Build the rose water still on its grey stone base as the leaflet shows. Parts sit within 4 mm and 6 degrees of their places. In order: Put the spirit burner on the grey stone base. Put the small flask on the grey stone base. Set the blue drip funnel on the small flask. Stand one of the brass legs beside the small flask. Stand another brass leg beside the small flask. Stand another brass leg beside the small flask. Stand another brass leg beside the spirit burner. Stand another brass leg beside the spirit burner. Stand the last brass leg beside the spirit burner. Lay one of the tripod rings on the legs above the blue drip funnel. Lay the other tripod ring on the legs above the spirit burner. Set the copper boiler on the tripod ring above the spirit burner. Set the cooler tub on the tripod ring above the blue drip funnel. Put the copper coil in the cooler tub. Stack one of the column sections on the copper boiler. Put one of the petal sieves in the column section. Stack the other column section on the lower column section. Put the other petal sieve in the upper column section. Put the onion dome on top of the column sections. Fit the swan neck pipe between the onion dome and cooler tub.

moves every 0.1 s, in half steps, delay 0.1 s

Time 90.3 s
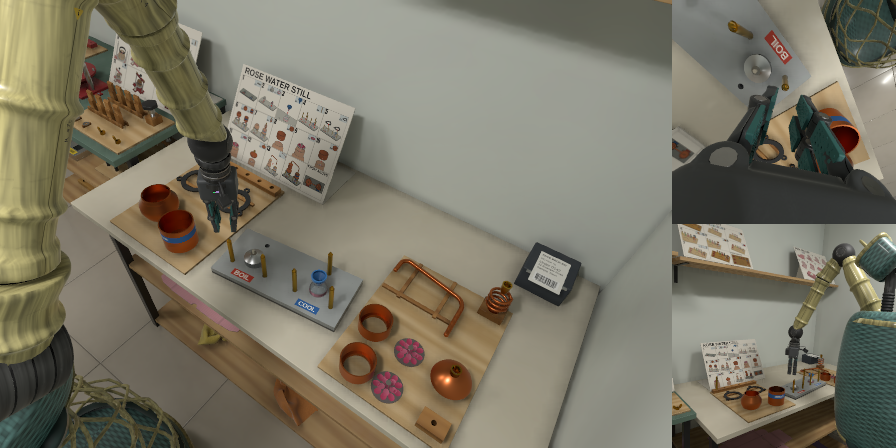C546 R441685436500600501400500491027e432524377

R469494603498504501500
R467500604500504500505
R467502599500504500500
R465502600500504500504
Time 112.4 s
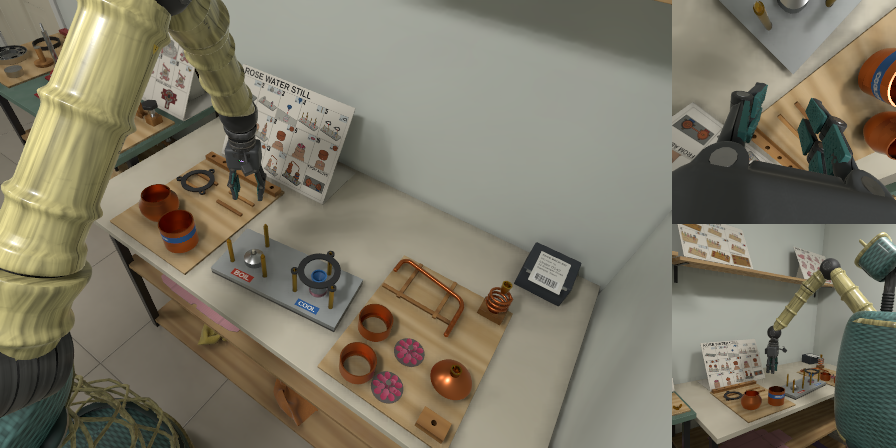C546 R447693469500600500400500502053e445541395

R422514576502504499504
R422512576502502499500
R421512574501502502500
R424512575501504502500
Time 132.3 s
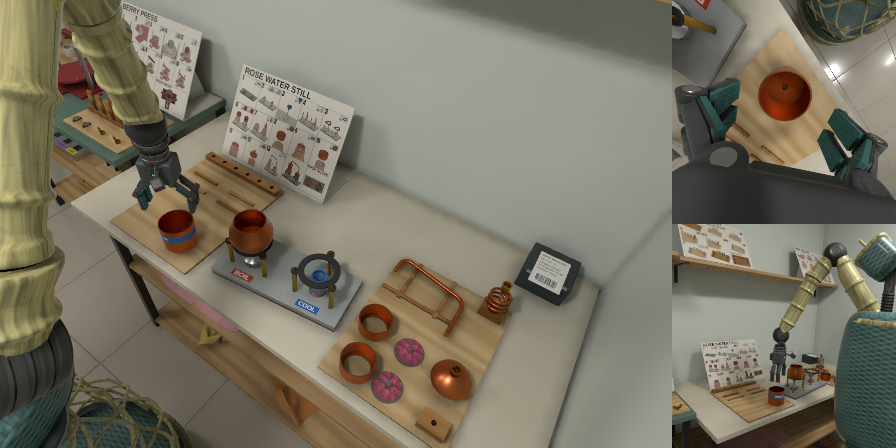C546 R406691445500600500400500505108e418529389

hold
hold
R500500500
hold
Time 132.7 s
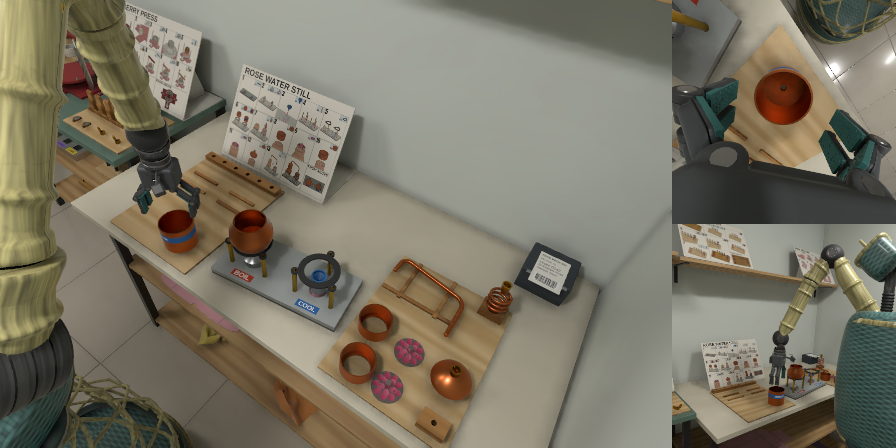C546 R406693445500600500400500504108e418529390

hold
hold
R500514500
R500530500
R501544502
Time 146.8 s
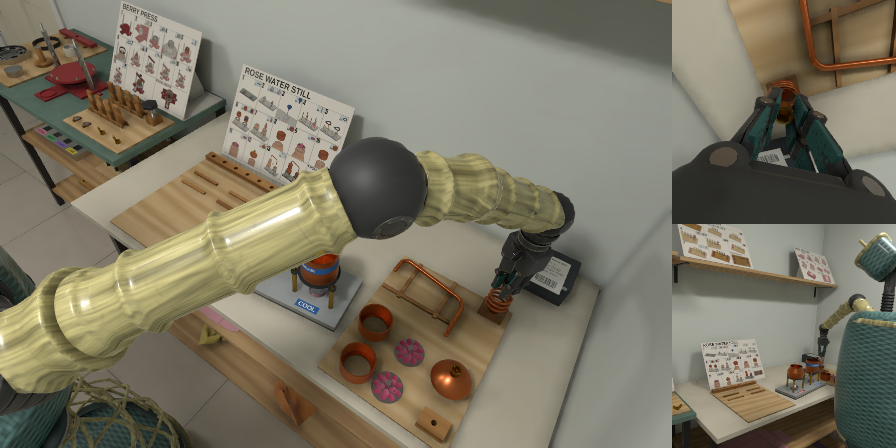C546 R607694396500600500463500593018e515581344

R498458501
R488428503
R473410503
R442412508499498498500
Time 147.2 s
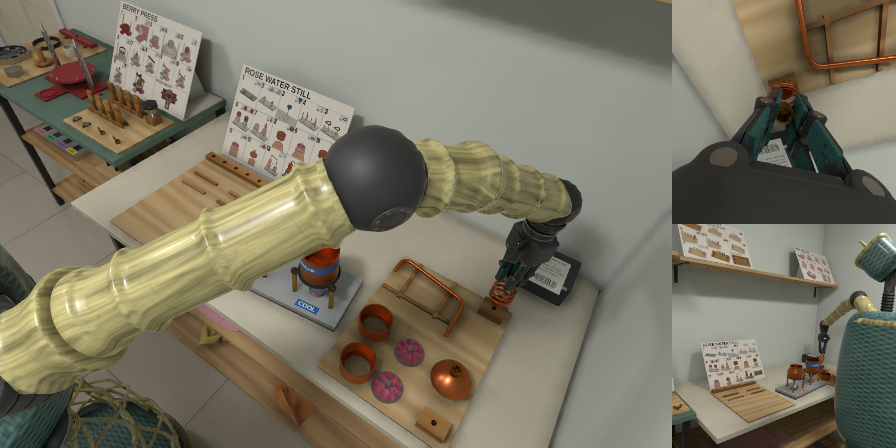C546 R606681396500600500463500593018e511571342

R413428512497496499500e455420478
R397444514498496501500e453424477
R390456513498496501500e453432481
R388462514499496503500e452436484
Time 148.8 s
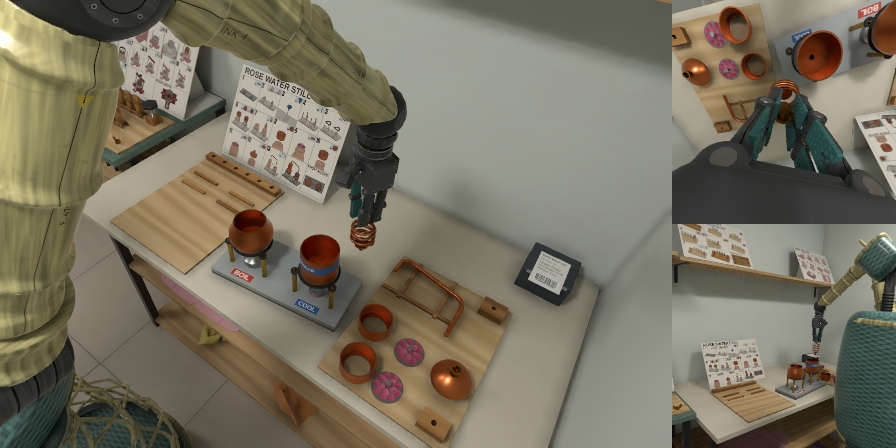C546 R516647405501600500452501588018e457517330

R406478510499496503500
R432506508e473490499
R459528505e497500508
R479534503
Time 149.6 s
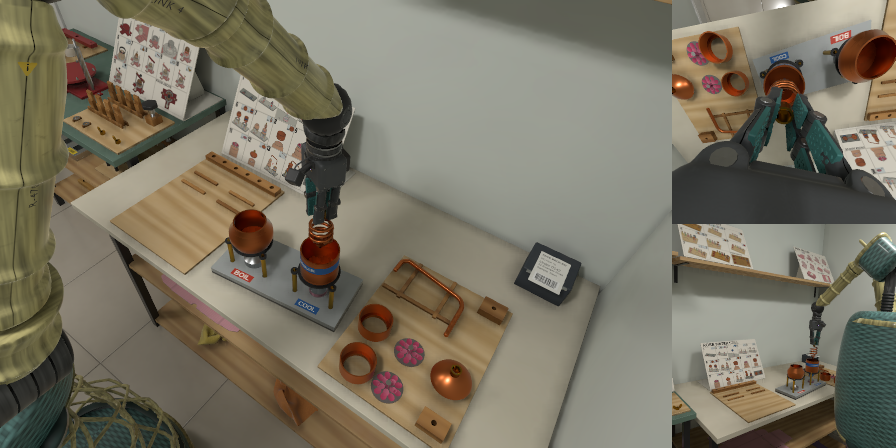C546 R500651407500600500451500587018e450514332

hold
hold
R498518501
R498540501
R500558500
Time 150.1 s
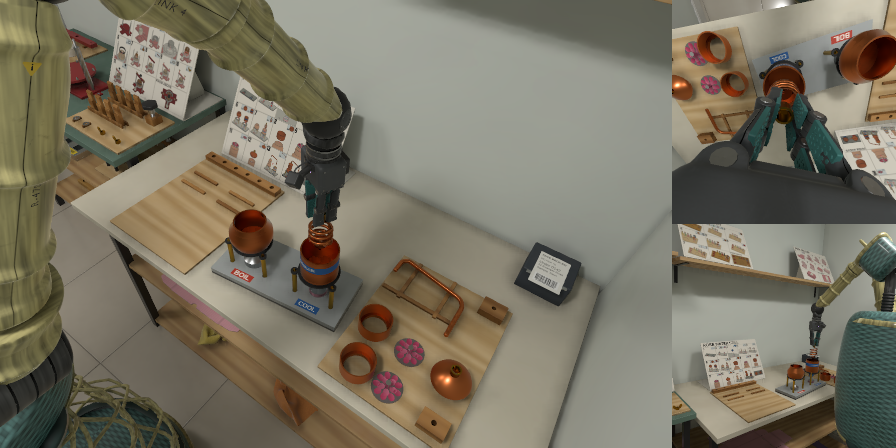C546 R500657407500600499451501587018e452516335

R500562500
R497558499
R496546500
R498524501
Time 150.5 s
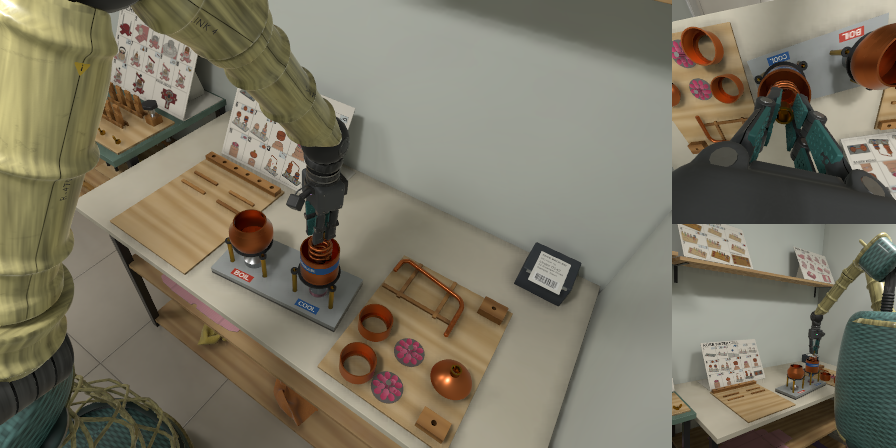C546 R500668407500600499451500587018e457520343

R500506500
hold
hold
R498498501
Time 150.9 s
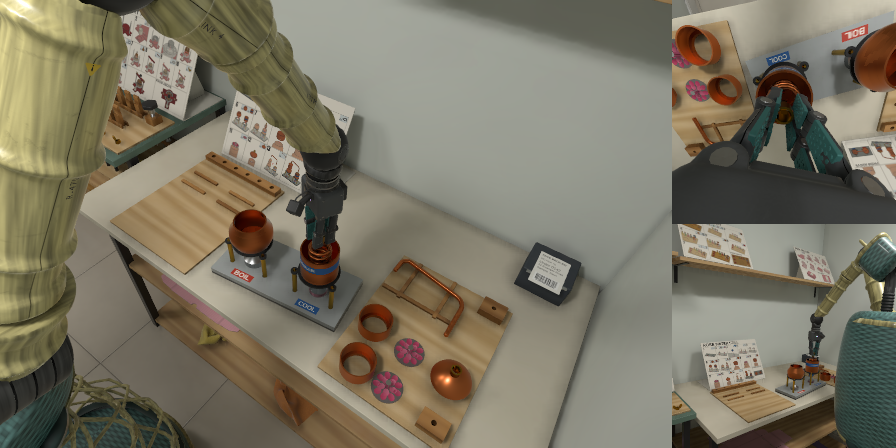C546 R500669407500600500451500587018e457520343

hold
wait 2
R499500503
R499502503
R501506502
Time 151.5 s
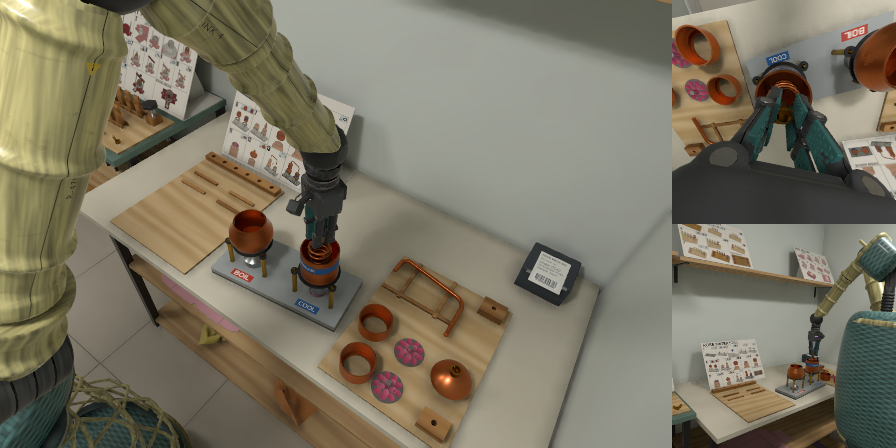C546 R500670407500600500451500587018e457520344

R500510500
R499510498
R497510499
R498510501
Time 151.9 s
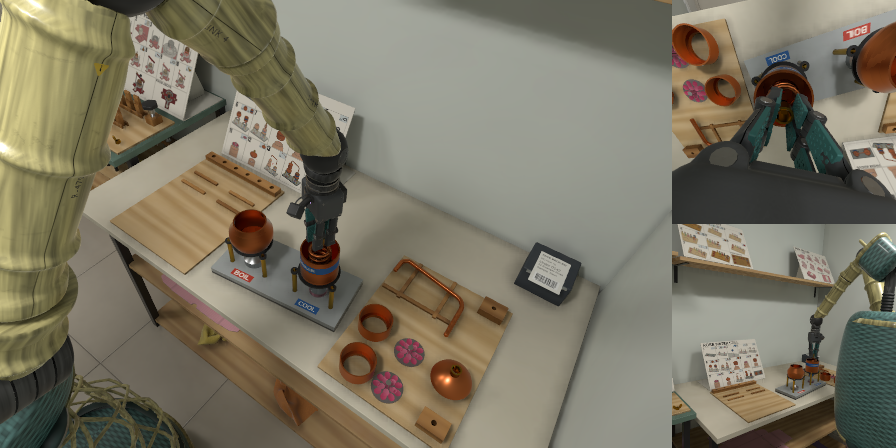C546 R500672407500600500451500587018e458521345

R498510501
R500510500
R500508500
R500508500
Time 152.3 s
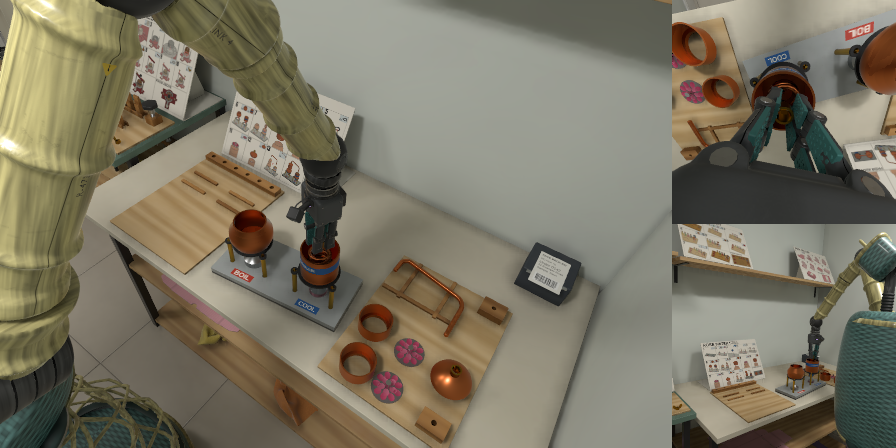C546 R500674407500600500451500587018e459522347

R498510501
R498510501
R500498500
R500498500
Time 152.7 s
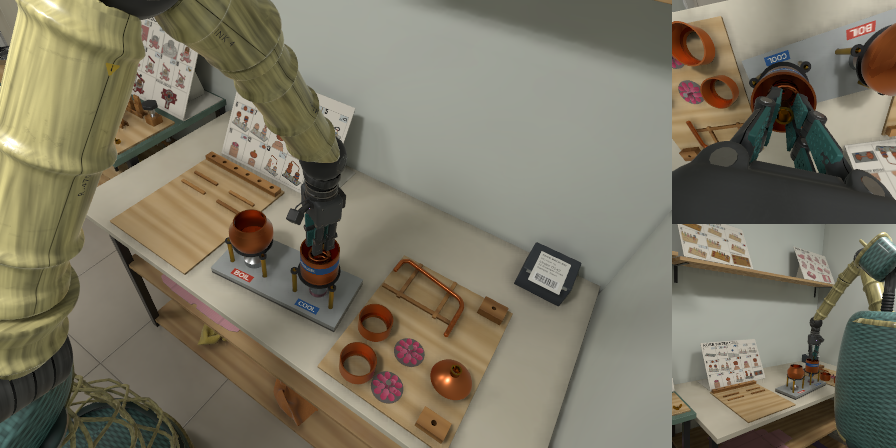C546 R500675407500600500451501587018e460522347

hold
hold
hold
hold
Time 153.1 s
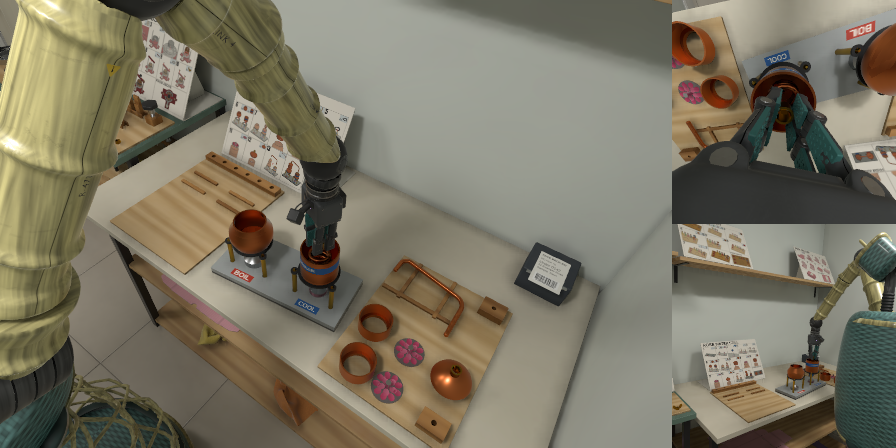C546 R500675407500600500451501587018e459522347

R500500500500500500516
hold
hold
hold
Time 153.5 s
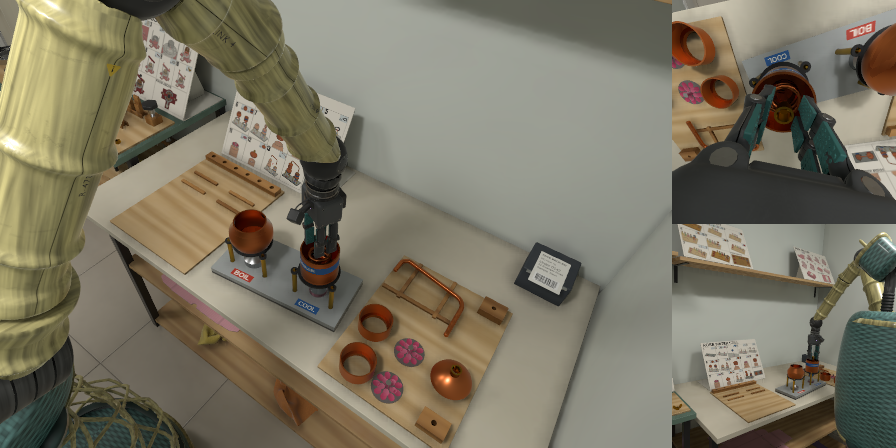C546 R500675407500600500451500587034e460522347

hold
hold
R498480501
R500460500500500500504
R509436492
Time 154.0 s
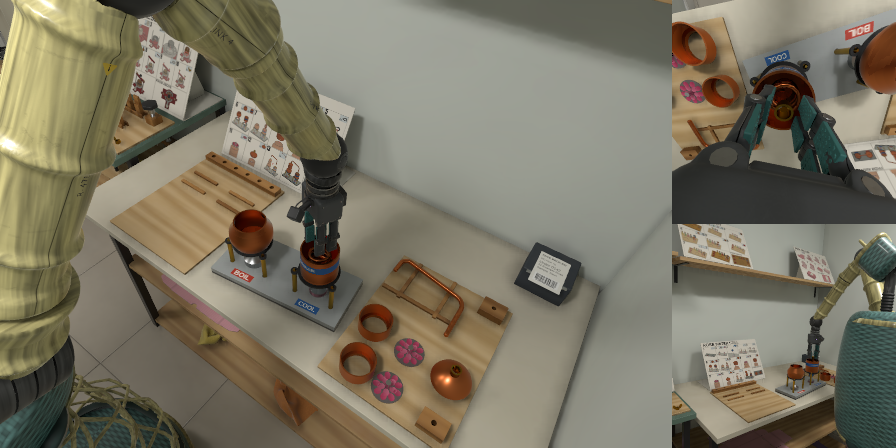C546 R500671407500600500451500587034e458521345

R523426483500500500516
R551452467
R574490450500500500513
R587518444500502500500e553520462
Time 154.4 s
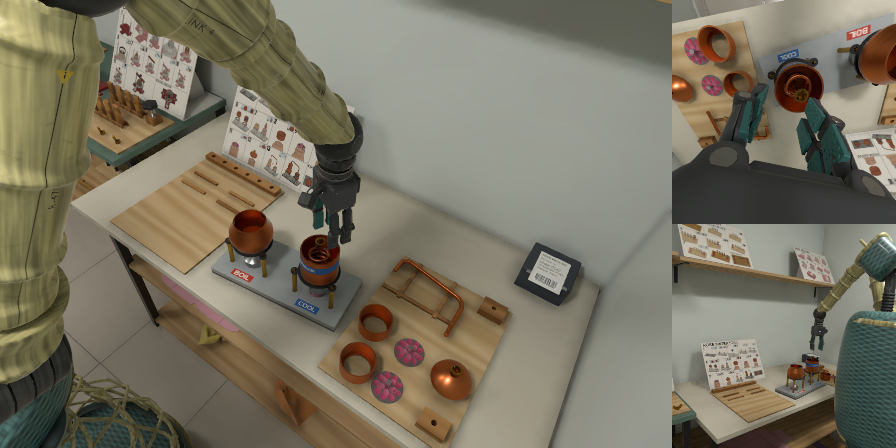C546 R510661400500600500451500587060e459519334

R584532443500502500513e557528471
R577546447e559532485
R567562453499502498514e560536498
R554580463e560542513
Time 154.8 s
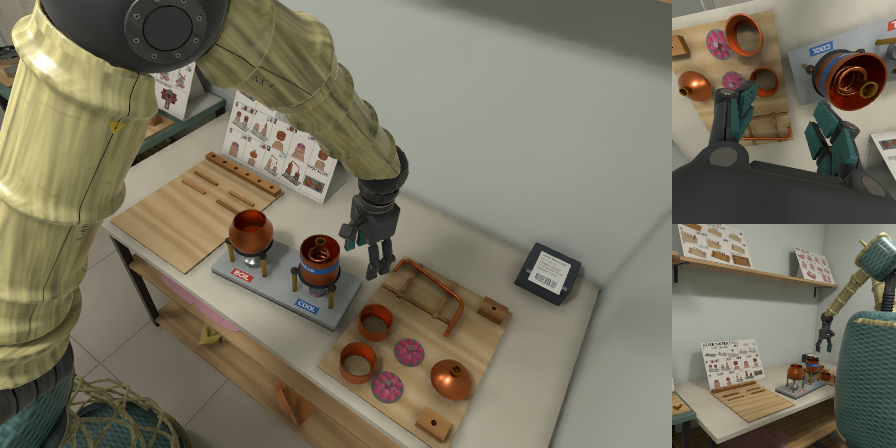C546 R528671389500600500452500588083e472526329

R538592472499502498512e558548523
R523594483
R512588493499502498506
R503574497
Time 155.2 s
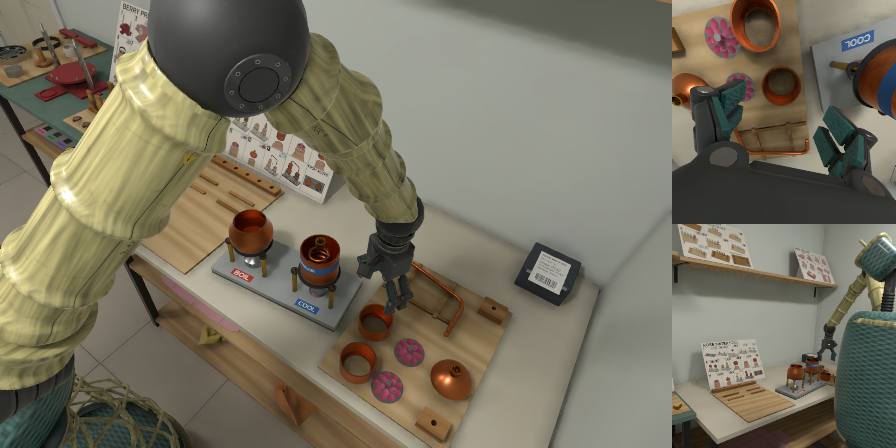C546 R534691384500600500453500588100e484536335

R497560499
R496542500
R497526499
hold
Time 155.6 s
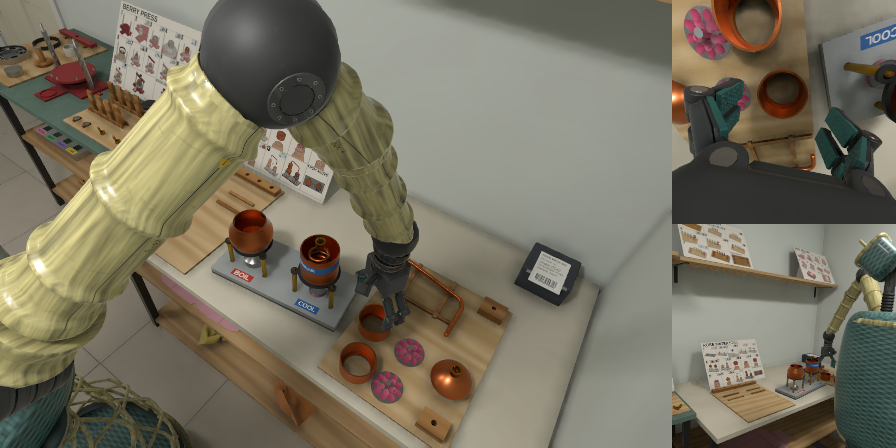C546 R534701384500600500453500588100e489542340

R498502501
hold
hold
hold
R498512496
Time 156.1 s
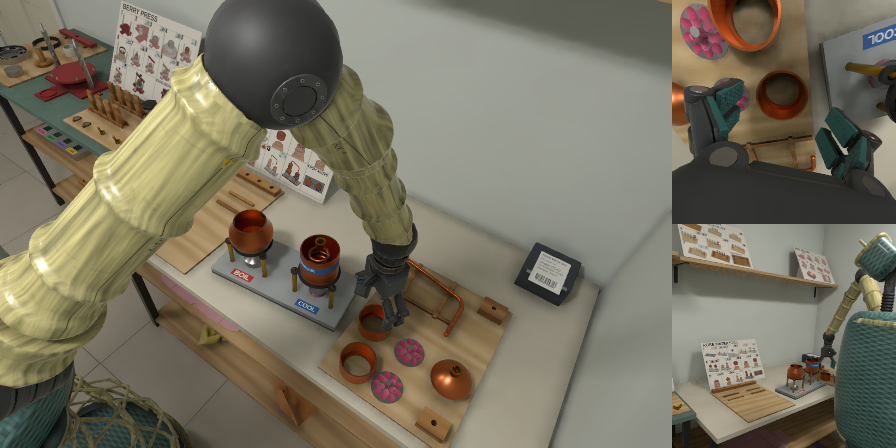C546 R534701384500600500453500588100e489542340

R498528495
R499542494
R500548496
R499544498
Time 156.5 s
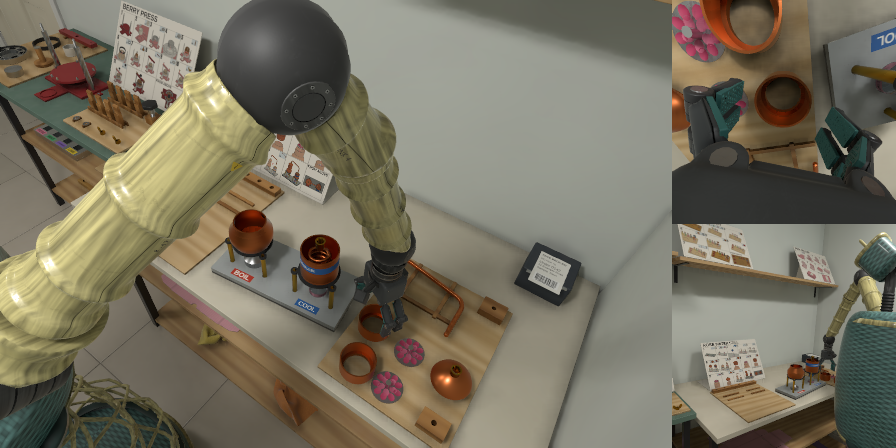C546 R534709383500600500453500588100e493547344

R498534501
R498522501
R497516499
hold
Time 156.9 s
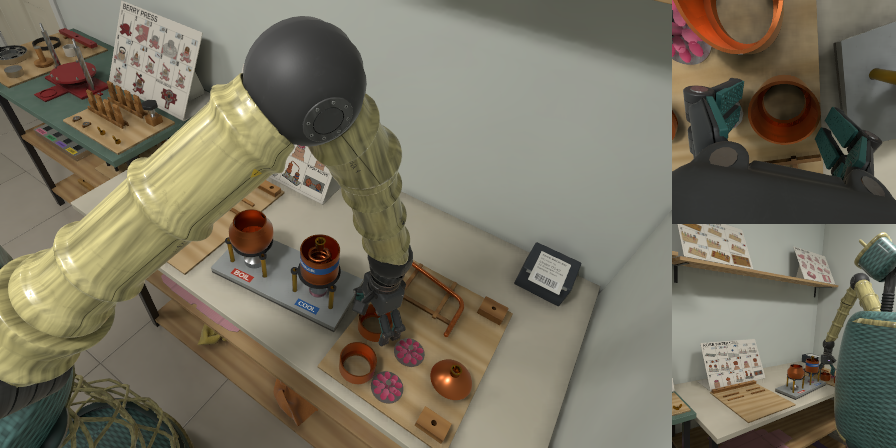C546 R534716383500600500453500588100e496551347

hold
R498498501502500499468
hold
hold
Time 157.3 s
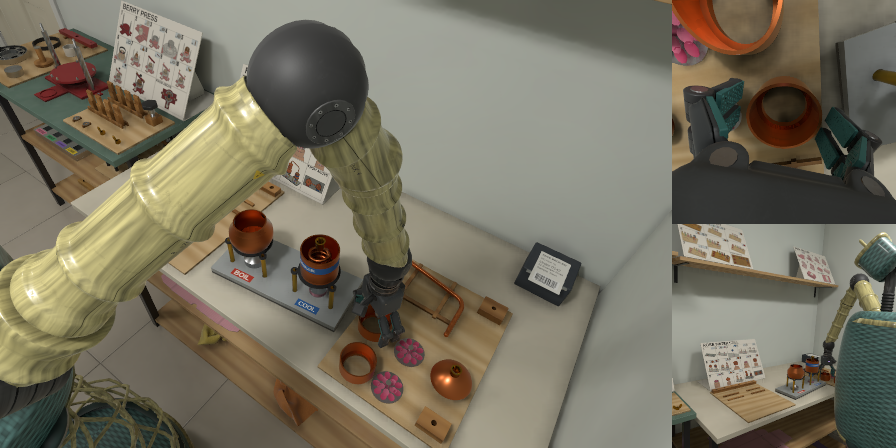C546 R534716383501600500453500588093e496551346

hold
hold
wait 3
R500480500
R500456500
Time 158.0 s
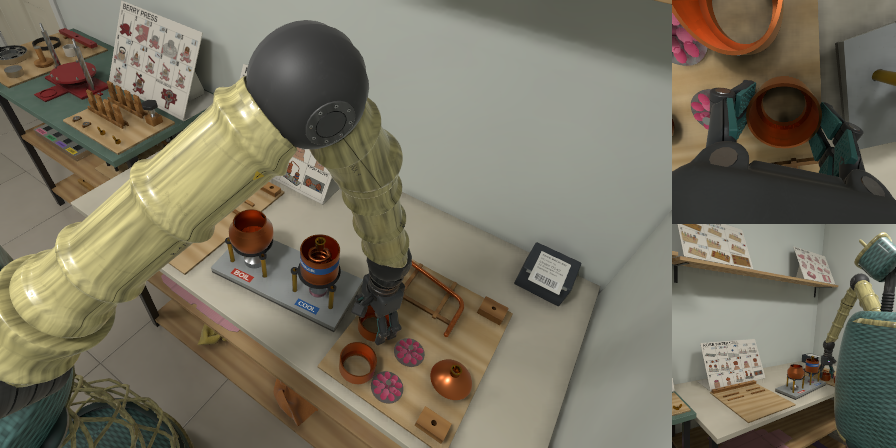C546 R534716383500600500453500588078e495550346

R498428501e471456464
R498406501e462446453
R500394500e452442451
R498392501e449444453
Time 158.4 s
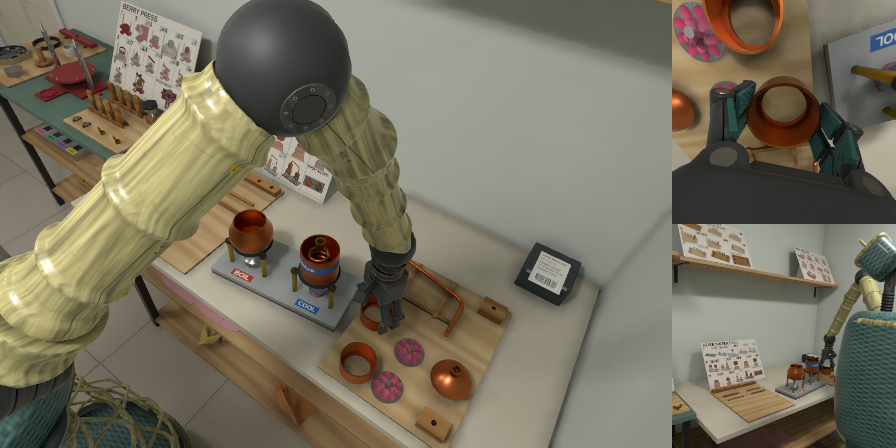C546 R534699383501600501453500588078e487539336

R495392504e448446455
R488392507498500501500e446450460
R472398516
R456408528
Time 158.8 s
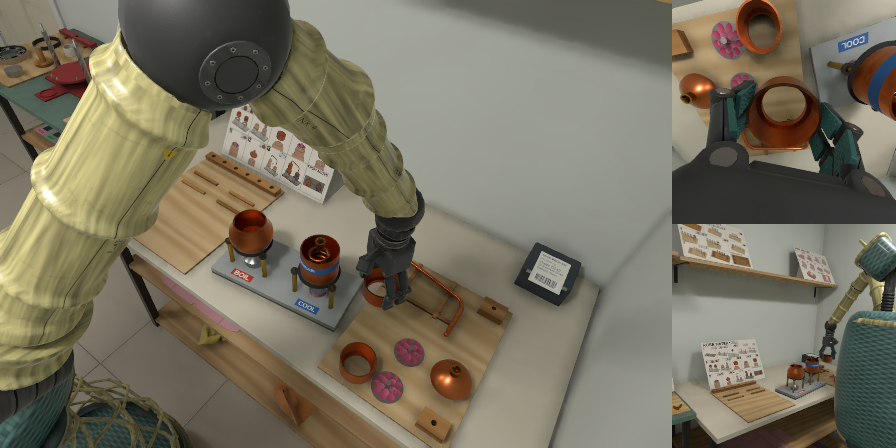C546 R532676384501600500453500588078e474527327

R434428540
R419450549
R412472554
R408488555e456482530
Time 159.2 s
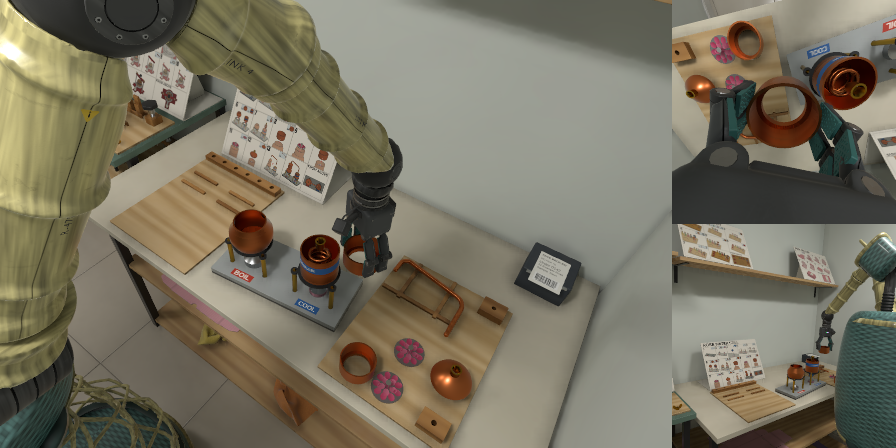C546 R517662393501600500453501588078e459519331

R407496556
R405498557
R404500555
R404498555501500502500
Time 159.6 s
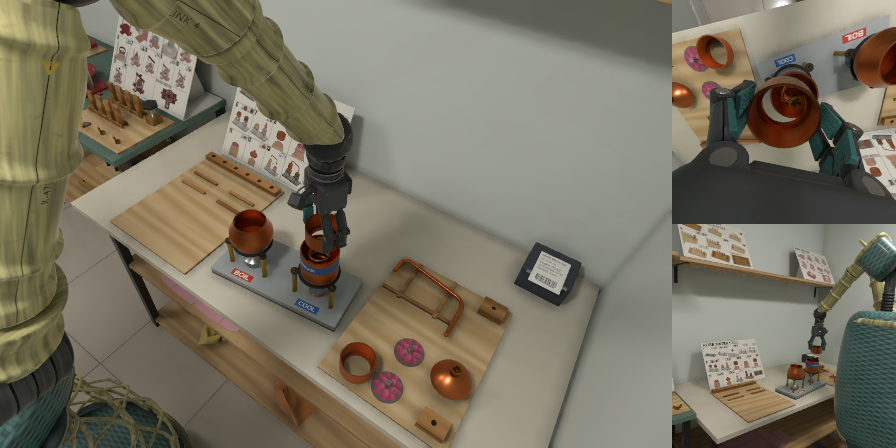C546 R497661405501600500454501589078e448515340

R405498557
R405500557
R410506553e467500534
R420512546e476504535
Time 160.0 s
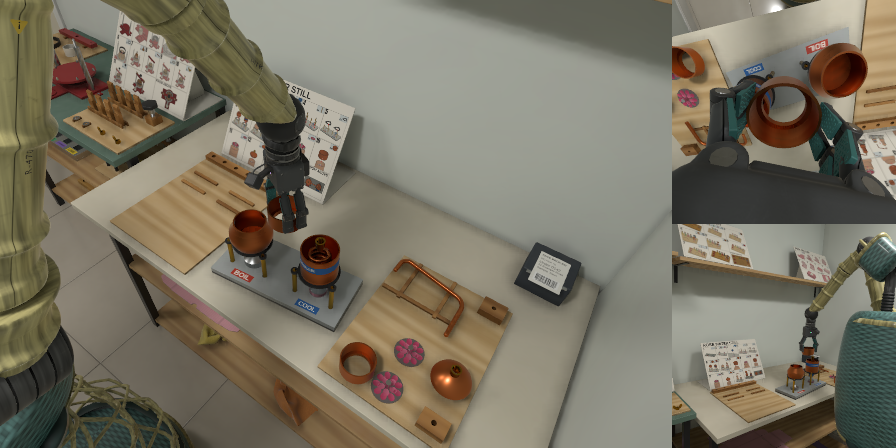C546 R476661417501600500454501589078e437513349

R446528532502500504500e489510540
R469540518e504514540
R484536509501500502500e510514528
R495524502
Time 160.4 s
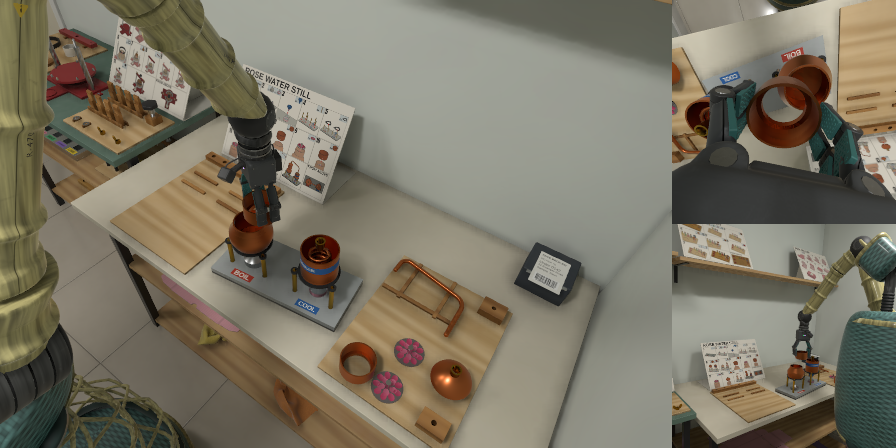C546 R466668423500600500454500589078e436516357

R497510499
hold
hold
hold
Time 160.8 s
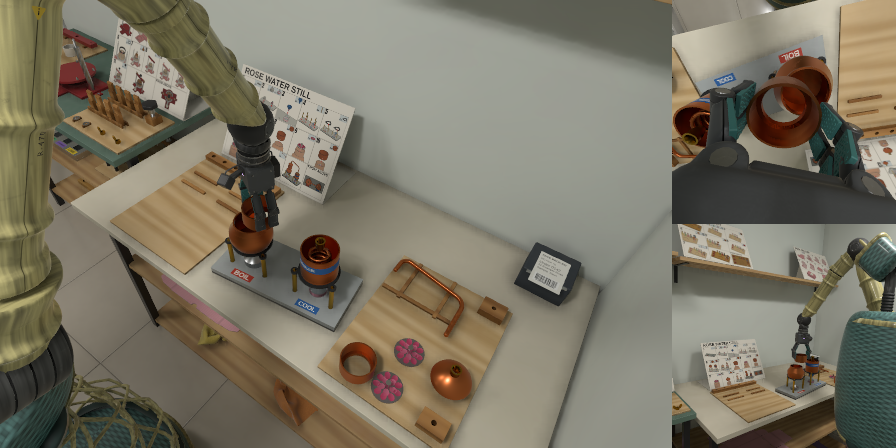C546 R465670424500600500454500589078e436516358

hold
R492502506
R484506509
R480510513
R478510514
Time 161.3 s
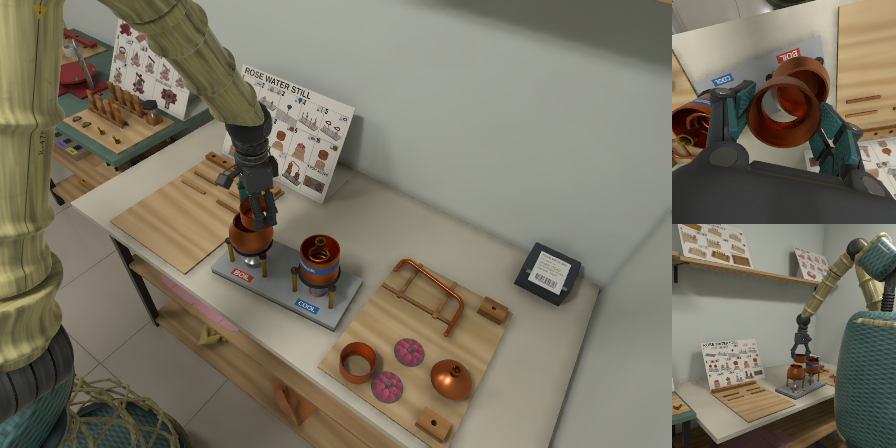C546 R463671425500600500453500589078e435517361

R480510513
R481510511
R484510509
R490508507
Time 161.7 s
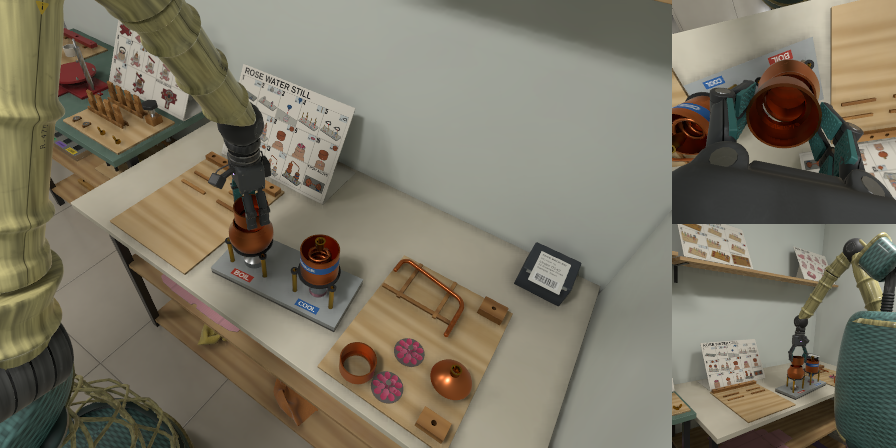C546 R459674428500600500454500589078e433518365

R495508504
R498510501
R499514498
R499514498
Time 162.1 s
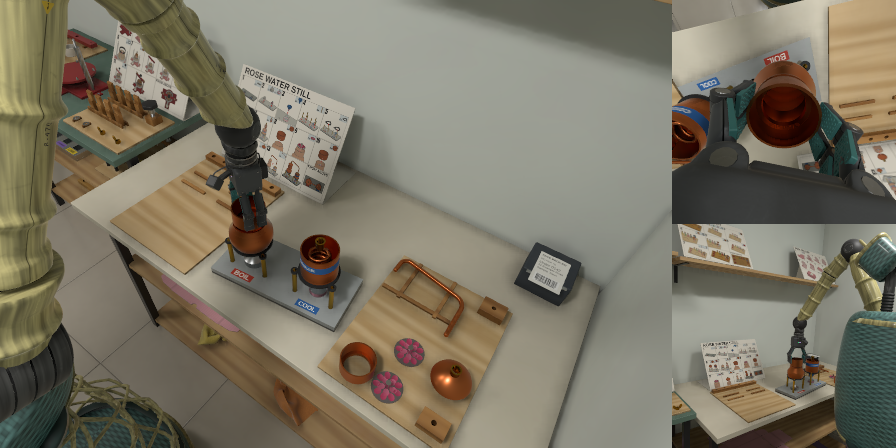C546 R458676428500600500454500589078e434519367

R500508500
hold
hold
hold
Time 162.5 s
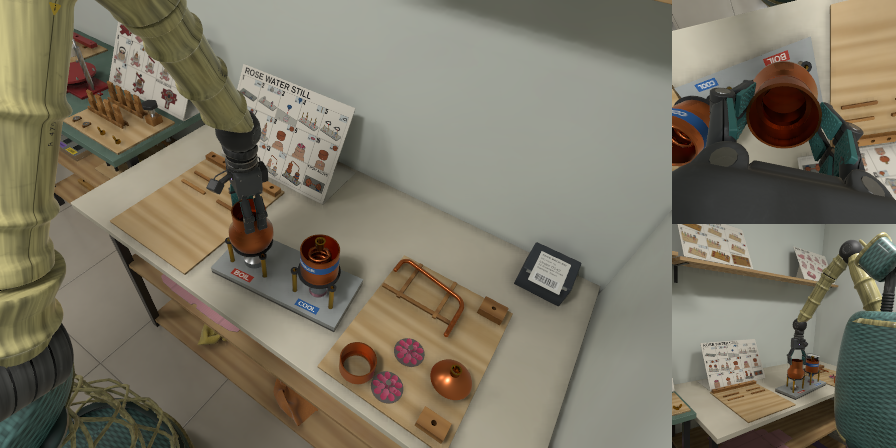C546 R458678428500600500454500589078e434520368

hold
R500502500
hold
hold
R500500500
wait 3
R500500500500500500517
R500502500
hold
hold
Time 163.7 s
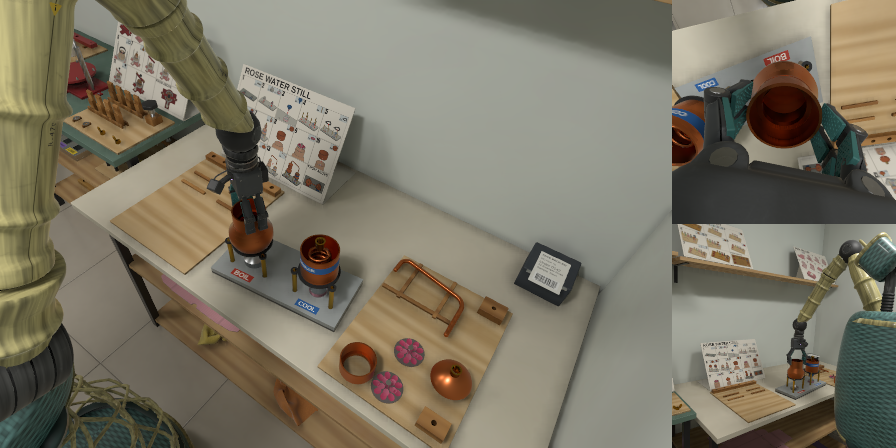C546 R458678428500600500454500589095e434520368

hold
hold
R500482500
R502458499
R505430496
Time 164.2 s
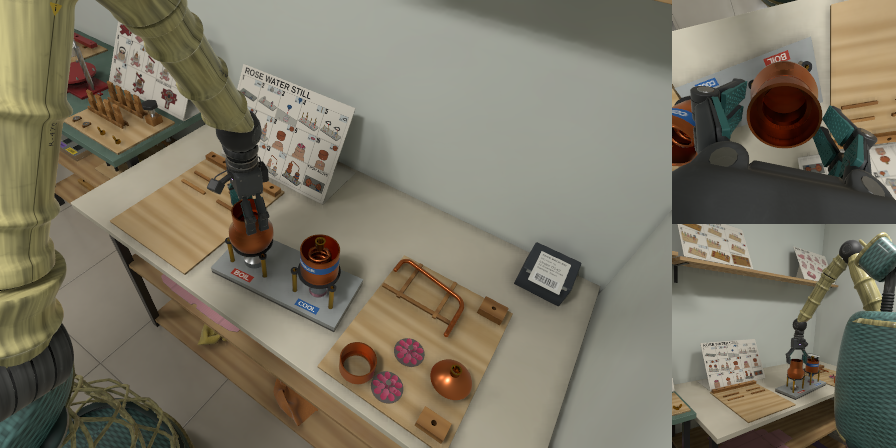C546 R458675429500600500454500589095e433518365

R513414490500500500497
R538420477
R563442464498502501495
R581474451498504501500
